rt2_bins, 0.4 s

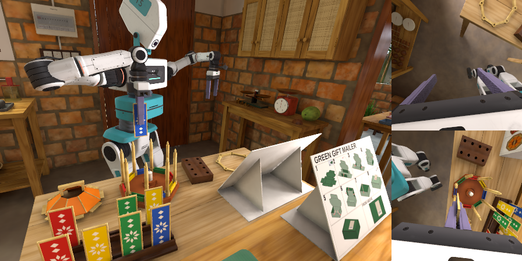R 302 -301 279, 0 -1 -100, 83 -56 0, 4. L 350 375 300, 0 0 -100, 0 -100 0, 128. Base. Camera 837 -899 538, -40 85 -35, 90 44 6

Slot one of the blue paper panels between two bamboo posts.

0 125 134 126 128 127 129 255 128 128 128 128 128 128 0 128 128 128
